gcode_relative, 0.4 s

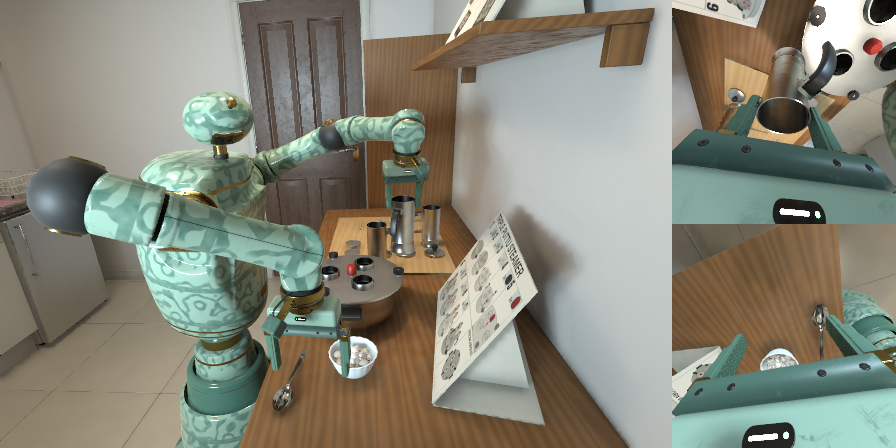R 364 -421 961, 0 0 -100, -99 10 0, 110. L 561 51 1102, -3 25 -97, -99 -13 0, 66. Base. Camera 474 -916 1388, -10 94 -33, 99 8 -6

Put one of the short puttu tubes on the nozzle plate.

T2 G91 G1 X-65.1 Y-83.6 Z19.9 A0.1 B0.1 C30.7 S56.4
